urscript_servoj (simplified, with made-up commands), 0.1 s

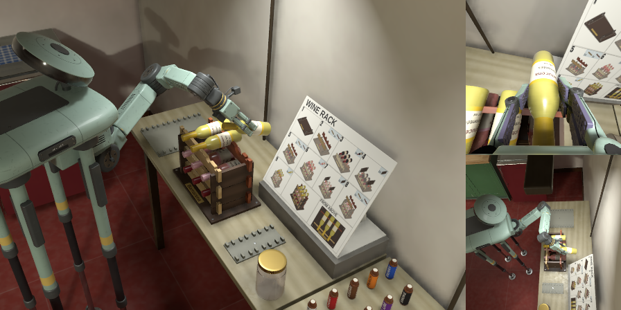R joints -9 116 60 107 95 96 -90, 587 -390 293, 55 -34 -76, -28 -94 22, 50. Torso joints 606. Base. Camera -532 -1263 1238, 61 51 -60, 65 -76 1
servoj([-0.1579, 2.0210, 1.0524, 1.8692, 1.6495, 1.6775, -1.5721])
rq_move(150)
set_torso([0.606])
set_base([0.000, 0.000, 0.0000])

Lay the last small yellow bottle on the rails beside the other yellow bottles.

servoj([-0.1778, 2.0032, 0.9883, 2.0381, 1.7631, 1.7218, -1.6180])
rq_move(175)
set_torso([0.607])
